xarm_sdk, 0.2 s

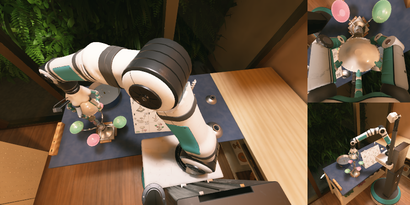R 365 470 349, 0 0 -100, 100 -8 0, 98, tips 0 -61 147, 54 -18 147, 33 44 146, -32 44 146, -54 -18 147. Base. Camera 9 180 896, 52 -8 -85, -14 -99 0
arm.set_servo_cartesian([364.8, 469.9, 348.6, -179.9, 0.0, 85.5])
arm.set_gripper_position(525)
arm.move_thumb(0.0, -60.7, 146.9)
arm.move_index(54.1, -18.2, 146.6)
arm.move_middle(32.6, 44.3, 146.3)
arm.move_ring(-32.4, 44.3, 146.4)
arm.move_little(-53.9, -18.0, 146.6)
base.move(0.0, 0.0, 0.0)

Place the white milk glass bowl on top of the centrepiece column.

arm.set_servo_cartesian([355.6, 477.4, 342.5, -179.6, 0.0, 85.5])
arm.set_gripper_position(445)
arm.move_thumb(0.0, -60.1, 146.9)
arm.move_index(47.7, -15.2, 145.9)
arm.move_middle(29.5, 40.3, 145.9)
arm.move_ring(-29.3, 40.3, 146.0)
arm.move_little(-47.5, -15.0, 145.9)
